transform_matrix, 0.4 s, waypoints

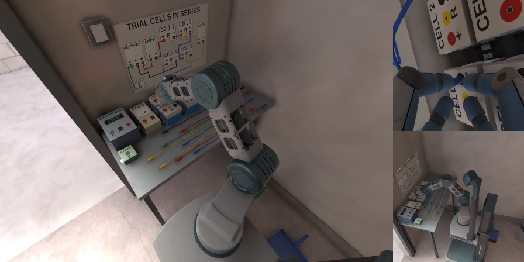R 709 -156 122, 73 -22 -64, -24 81 -54, 24, tips 0 -21 158, 21 0 158, 0 21 158, -22 0 158. Base. Head -34 50. Camera 4 120 697, 53 -36 -77, -56 -83 0
matrix: -0.636 -0.235 0.735 0.709 -0.549 0.807 -0.217 -0.156 -0.542 -0.541 -0.643 0.122; gripper: 0.024; thumb: 0.000 -0.021 0.158; index: 0.021 0.000 0.158; middle: 0.000 0.021 0.158; ring: -0.022 0.000 0.158
base: 0.000 0.000 0.000
head: -0.592 0.873

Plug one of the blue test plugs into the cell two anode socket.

matrix: -0.757 0.059 0.650 0.666 -0.149 0.954 -0.259 -0.163 -0.636 -0.293 -0.714 0.161; middle: 0.000 0.022 0.157; ring: -0.021 0.000 0.158
